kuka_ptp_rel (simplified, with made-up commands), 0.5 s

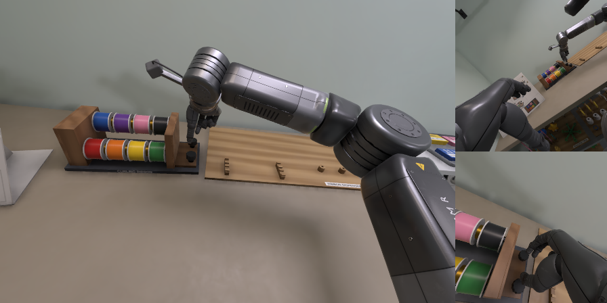R joints 124 32 -92 85 67 -84 86, 687 -161 889, 9 16 -98, 87 -50 0, 37, tips 15 21 124, 24 73 126, 6 73 125, -10 40 65, -22 39 59. L joints 149 109 -37 128 136 -97 21, 200 331 1066, 45 -21 -87, -79 37 -50, 96, tips 15 12 123, 21 -106 124, 4 -106 125, -13 -107 122, -28 -104 102. Torso joints 99. Base. Head -24 20. Camera 239 -37 1174, 71 -39 -59, -39 -91 13

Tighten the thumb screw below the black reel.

R: PTP_REL {A1 -3.60, A2 3.01, A3 2.60, A4 -6.39, A5 7.03, A6 13.53, A7 -27.48}
R: GRIP(37.3)
R: SET_little({little_x 0.9, little_y -0.1, little_z 0.0})
